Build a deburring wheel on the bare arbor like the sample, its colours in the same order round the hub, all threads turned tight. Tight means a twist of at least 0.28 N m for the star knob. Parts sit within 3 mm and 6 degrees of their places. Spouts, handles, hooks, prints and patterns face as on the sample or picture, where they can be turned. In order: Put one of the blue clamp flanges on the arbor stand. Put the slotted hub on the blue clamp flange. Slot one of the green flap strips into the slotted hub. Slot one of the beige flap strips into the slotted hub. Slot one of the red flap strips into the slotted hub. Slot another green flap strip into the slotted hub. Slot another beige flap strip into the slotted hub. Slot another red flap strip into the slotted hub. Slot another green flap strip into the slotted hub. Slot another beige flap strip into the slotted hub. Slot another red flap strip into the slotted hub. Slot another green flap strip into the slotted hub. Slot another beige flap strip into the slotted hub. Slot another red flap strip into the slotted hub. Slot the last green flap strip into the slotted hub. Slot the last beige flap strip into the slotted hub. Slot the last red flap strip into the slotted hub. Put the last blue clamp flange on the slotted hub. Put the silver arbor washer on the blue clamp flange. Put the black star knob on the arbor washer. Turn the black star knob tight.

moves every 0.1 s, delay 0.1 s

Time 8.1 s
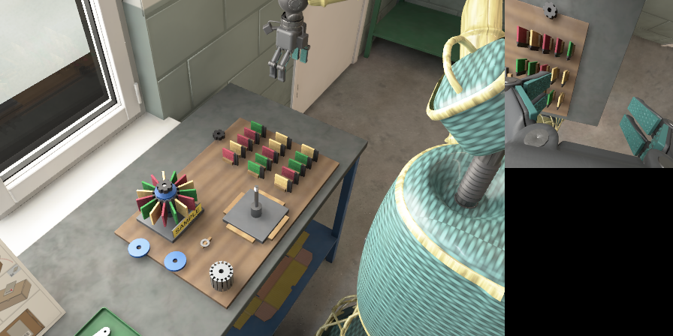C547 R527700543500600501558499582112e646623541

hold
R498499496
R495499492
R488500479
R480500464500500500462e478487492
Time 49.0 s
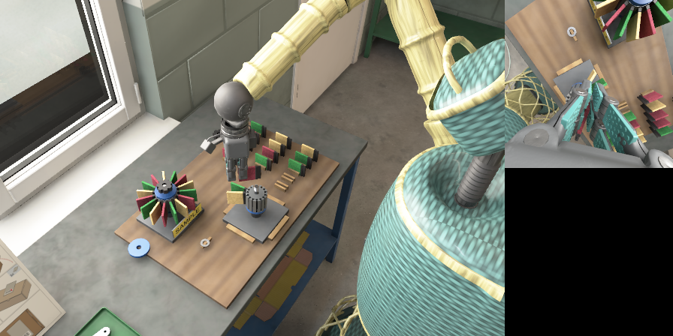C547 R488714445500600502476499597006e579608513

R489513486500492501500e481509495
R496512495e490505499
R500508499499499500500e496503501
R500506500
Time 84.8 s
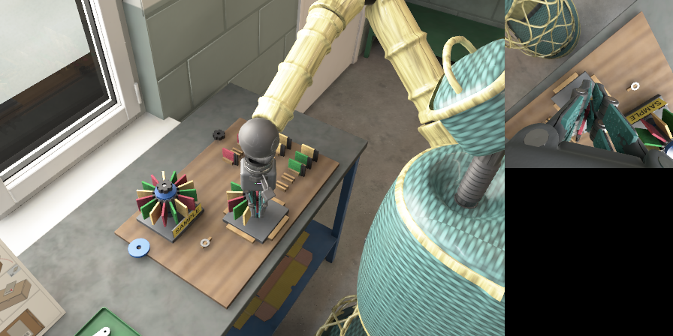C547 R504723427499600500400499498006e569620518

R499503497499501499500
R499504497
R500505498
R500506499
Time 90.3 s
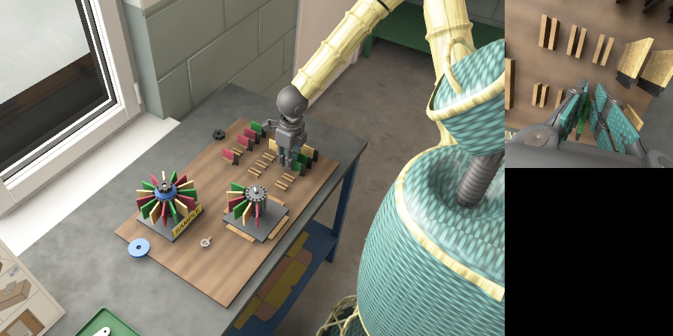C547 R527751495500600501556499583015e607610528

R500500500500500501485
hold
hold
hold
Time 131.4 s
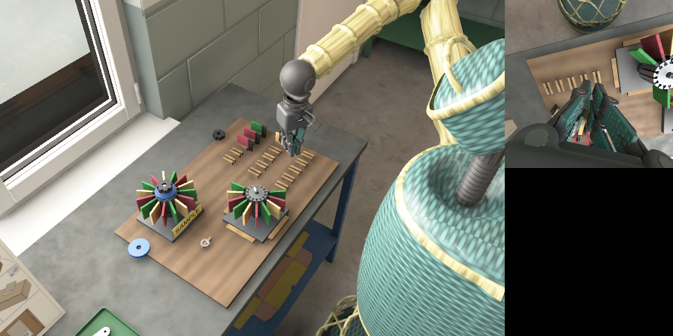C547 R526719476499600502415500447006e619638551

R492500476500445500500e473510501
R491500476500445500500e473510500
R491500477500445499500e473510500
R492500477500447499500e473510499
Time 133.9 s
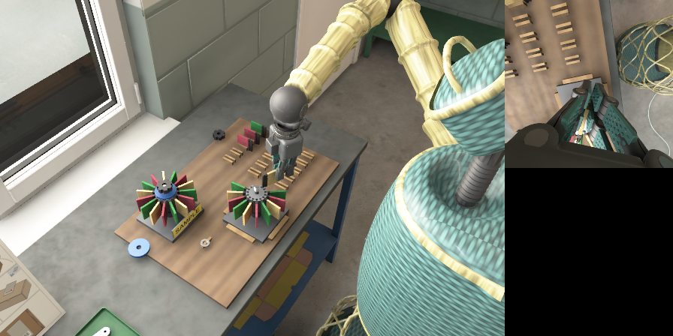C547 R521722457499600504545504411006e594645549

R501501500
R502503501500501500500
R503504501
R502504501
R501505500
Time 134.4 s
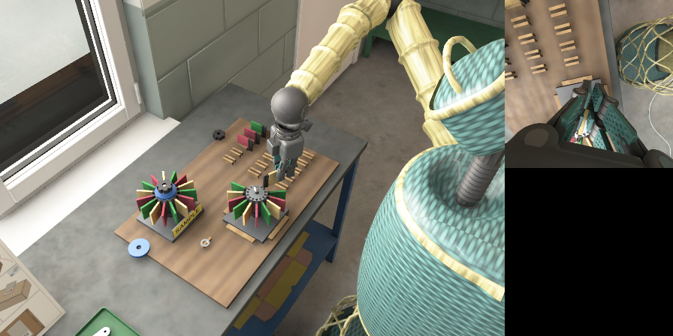C547 R522723457499600504545504411006e595645549

R500506500
R500506499
R500505499e498506502
R500505500
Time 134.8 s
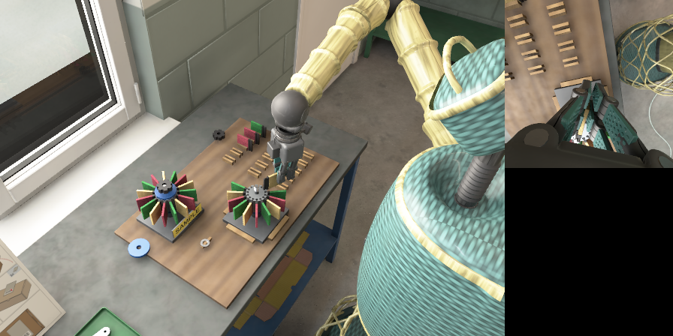C547 R522726457499600504545504411006e594646549

R500506500
R500505500
R500503499
hold
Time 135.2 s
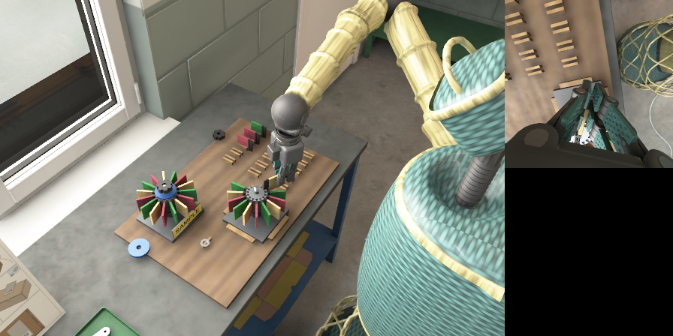C547 R522728457499600504545504411006e594648550

R500500500
hold
hold
hold
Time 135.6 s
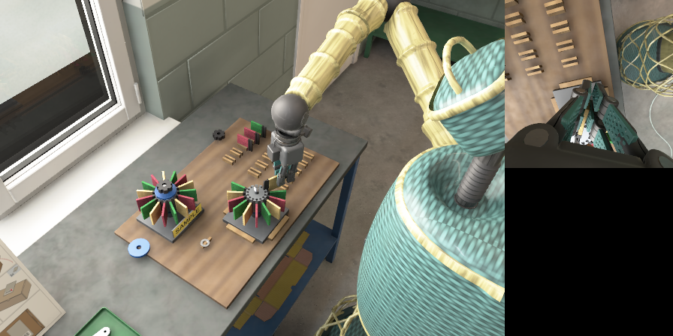C547 R522728457499600504545504411006e594648550

R499504500
R499508500
R500513500500499500500
R500515500
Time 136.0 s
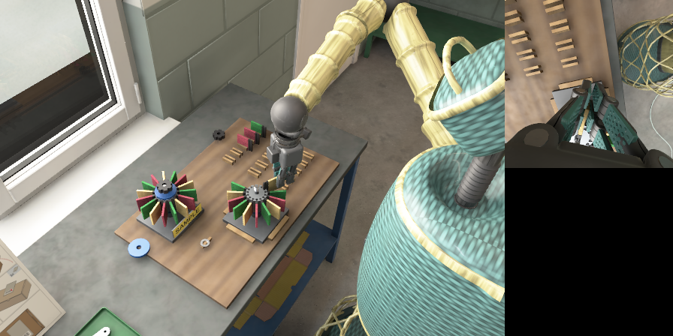C547 R521730457499600504545504411006e593649550

R500514501500499500500
R499511501
R500507500
R500503499500499500510
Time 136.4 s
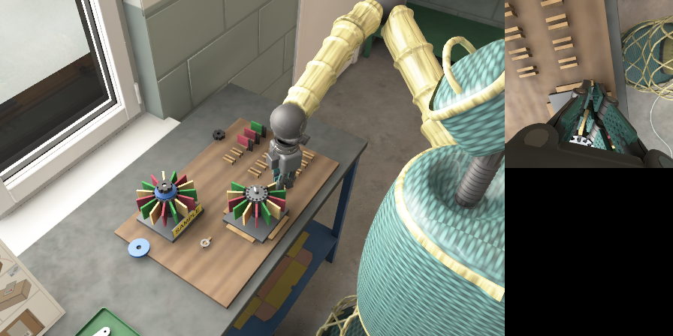C547 R521736458499600503546503411006e591651551

R500501499500499500505e499504502
R500500500500500500500
hold
hold
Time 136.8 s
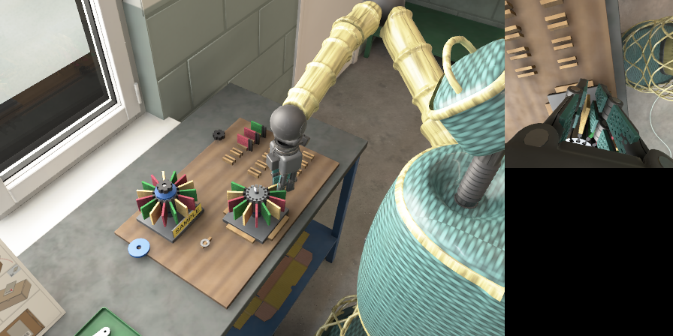C547 R521737458499600503546503411016e591652551

hold
hold
hold
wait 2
R500495499
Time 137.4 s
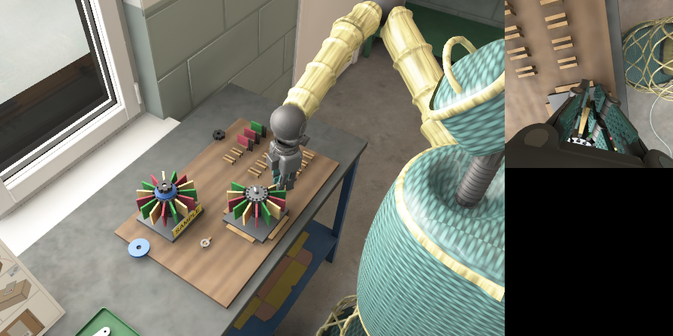C547 R521736458499600503546503411011e591652551

R500489499
R499480500500501500500
R499475502500504500500
R496480508500514500500e510491499
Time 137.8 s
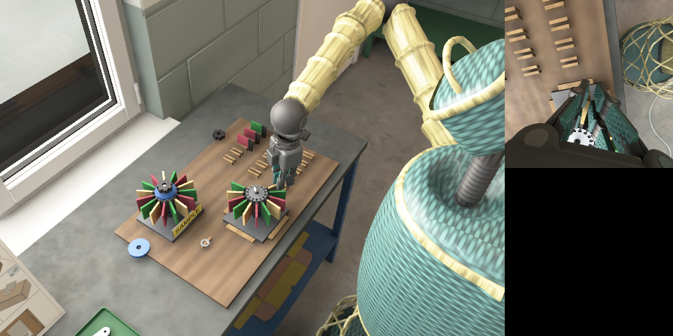C547 R521730458499600503545503411011e593650550

R492490514500526500500e510495501
R488497521499539501500e512495501
R486499525499548501500e513493501
R486499527500552501500e512492500
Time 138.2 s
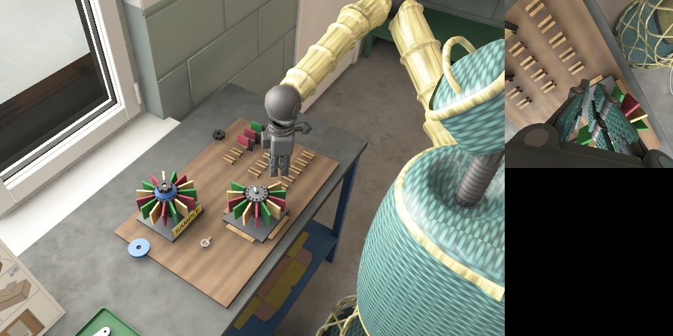C547 R517726465499600502502502400011e597646550

R485500528500553501504e511492499
R485501528500553501500e509492498
R485502528500553501500e508492498
R484504528501553501500e505492497
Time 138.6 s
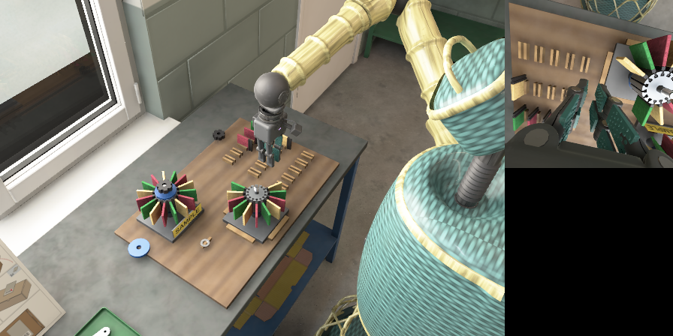C547 R511727477500600502431501428015e602643550

R485506528501553501500e503493497
R485508527500553501500e502493497
R485510527500553501500e500494497
R485513528500553500500e497495496
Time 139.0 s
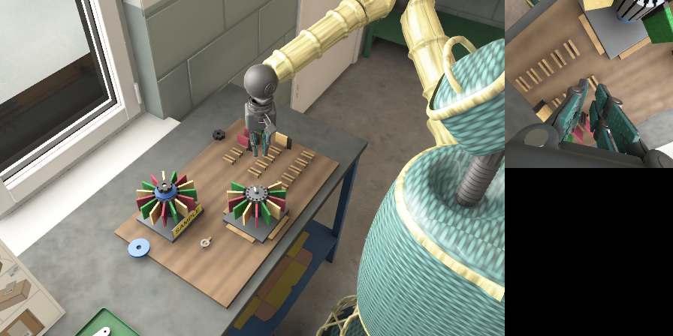C547 R504730489500600501400500499015e604640549

R485514528500553500500e496495496
R485514528501554501500e494495496
R485513527501553501500e493494496
R485513527500553500500e492494495
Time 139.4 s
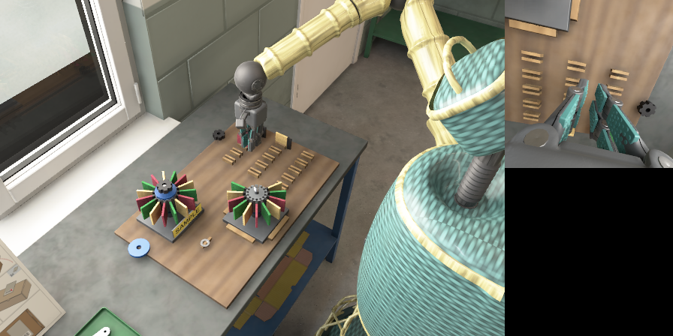C547 R498736501500600501429499571015e602639548

R485512527500553500500e491494494
R485510528500553500500e490493493
R485508528501552500500e490492492
R486506526501550500500e490492492
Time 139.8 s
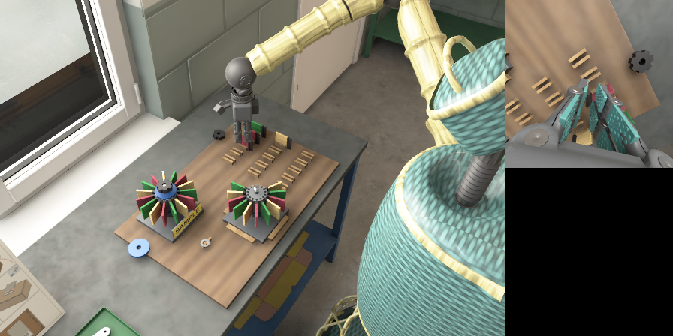C547 R491740513500600500500500600015e598636545

R488504523500545500500e490493492
R491501516500531500500e493494494
R495500508501516500500e496497497
R498499502501506500500e499498499
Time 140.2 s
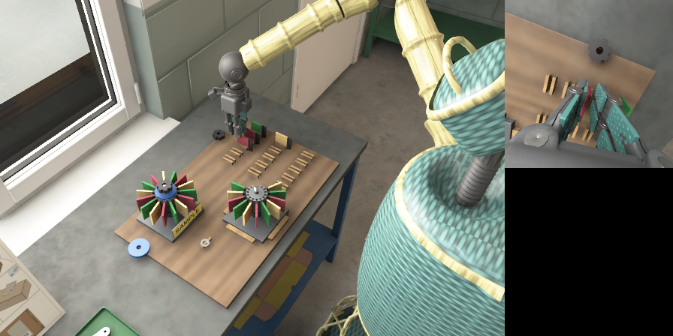C547 R486742522500600500553500585015e594634542

R500499500
R500500500
R500500500500500500500
hold
R500503499501500501500
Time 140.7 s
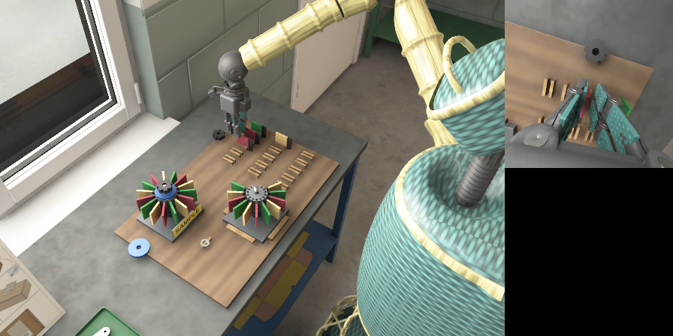C547 R486742522500600500556500583015e593633542

R500508499
R500515499
R500520500
R500518500
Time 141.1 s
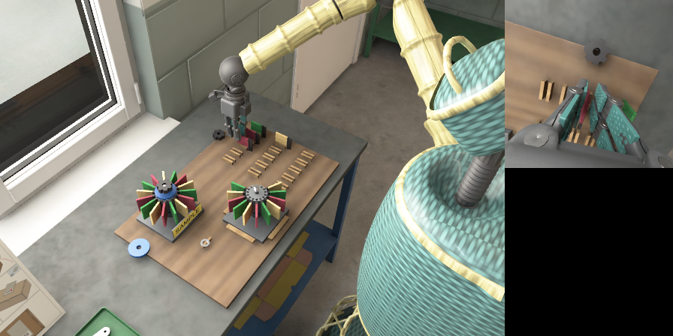C547 R486747522499600501556500583015e592634542

R500511500
R500504499
hold
R500500500
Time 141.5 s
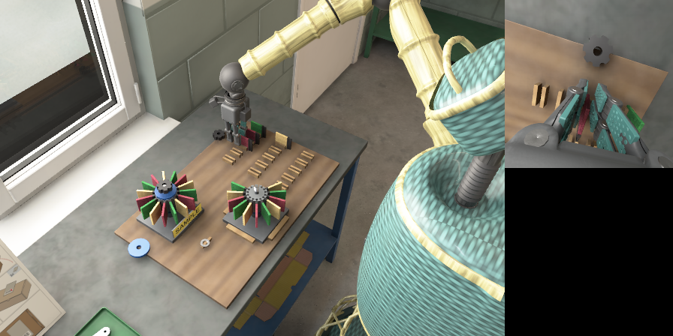C547 R486751522500600501556500583015e590636542

R500500500500500500485
hold
hold
hold
hold
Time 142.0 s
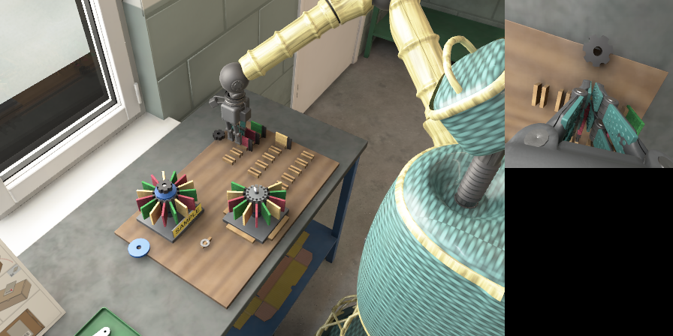C547 R486751522500600501556500583006e590636542

hold
R500493500e504499501
R500484499500501500500e507495499
R502469495500504500500e511486495
R506457487500509500500e514476490
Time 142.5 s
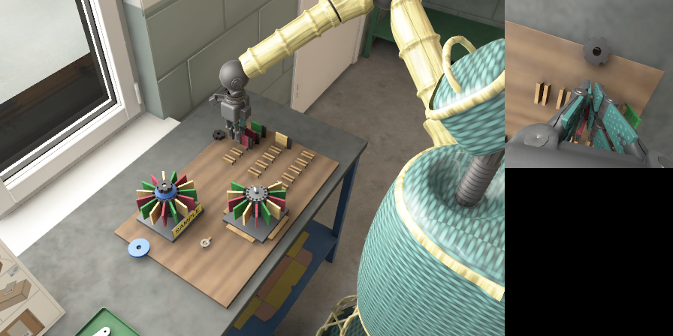C547 R486748522499600501556500583006e592635542

R512449473500520500500e517464482
R518450459500531500500e518457474
R522457450500537499500e516454467
R525466446500540499500e513455463
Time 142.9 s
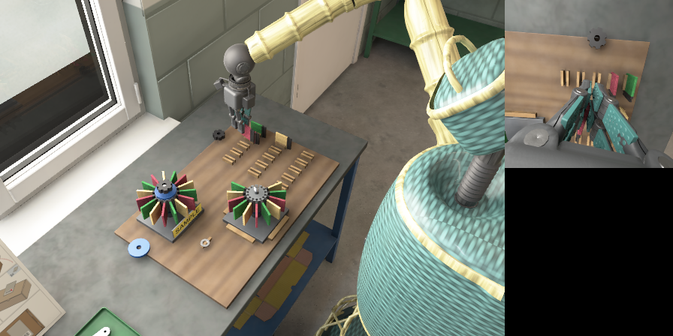C547 R491728512498600501577500564006e599621535

R525480445499541499500
R525492445499542500500
R525499445499542500500e500461452
R525500446499541500500e499464449
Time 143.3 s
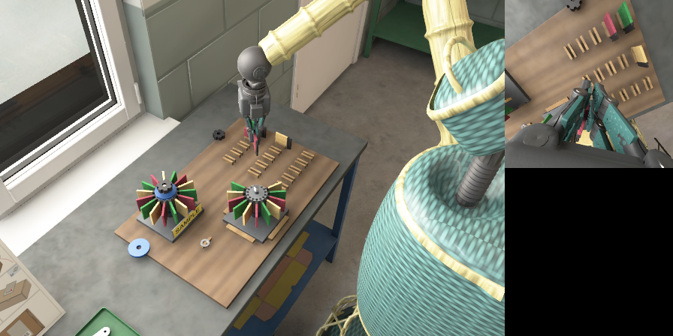C547 R502719489499600502600501509006e603601517

R524500449499539500500e499466447
R521500454499535500500e499471449
R515500467499525500500
R508501483499514500500
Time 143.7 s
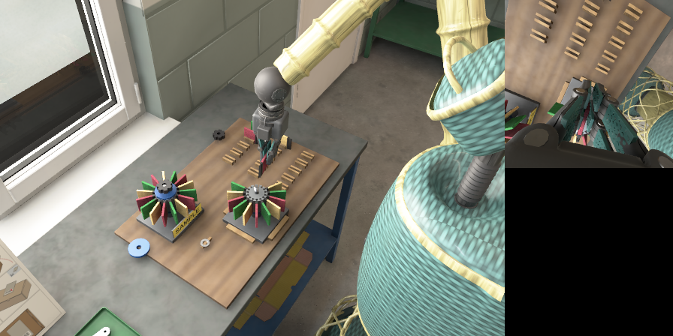C547 R512719467499600502589502454006e603586494

R503503494499506499500
R500504498
hold
hold
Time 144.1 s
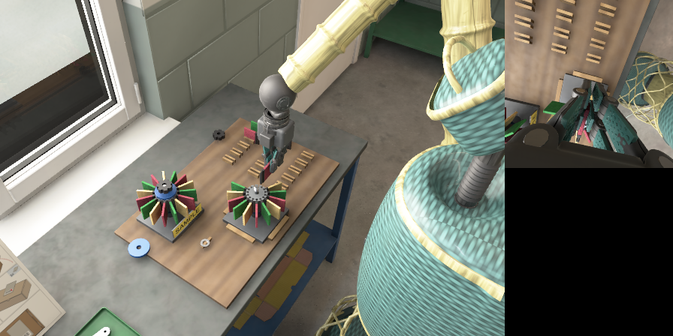C547 R514720463500600501582501442006e602584488

hold
R500500500
hold
R501501500
R501503502500501501500
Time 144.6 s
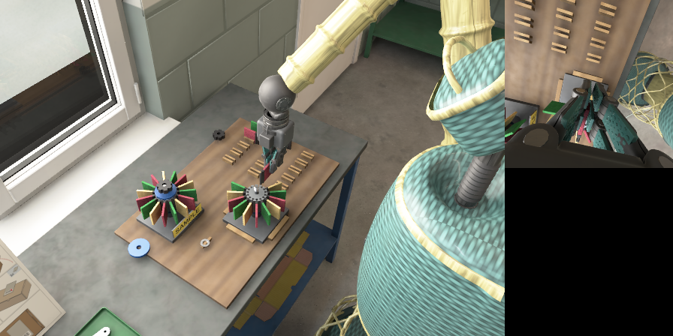C547 R514720463500600501582501442006e602584488

R502504503
R502504502500501500500
R502504502500501500500
R502505502
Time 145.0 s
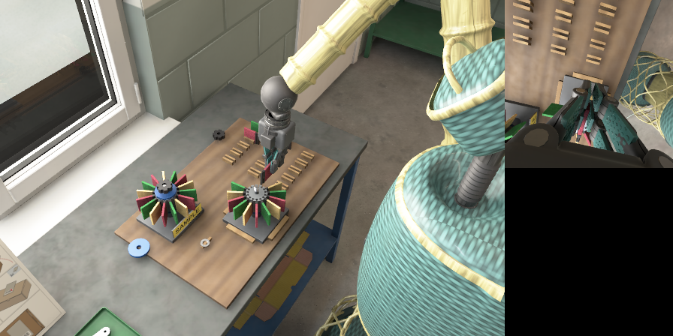C547 R515721464499600501581502441006e602584488

R502506501501501500500
R501506500
R500505499e497502502
R500505500e497503504
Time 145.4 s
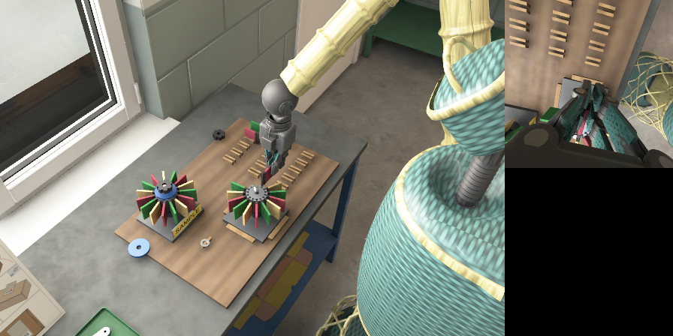C547 R516724464499600502580502440006e601584487

R500505501e497501502
R500500499
R500499499
hold
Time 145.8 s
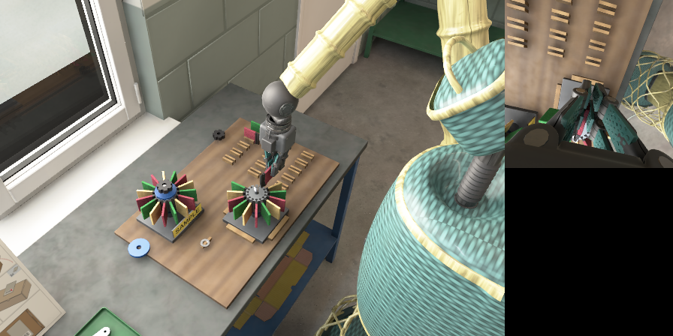C547 R516725464498600502580502440006e600584488

hold
hold
hold
R500498500500500500500
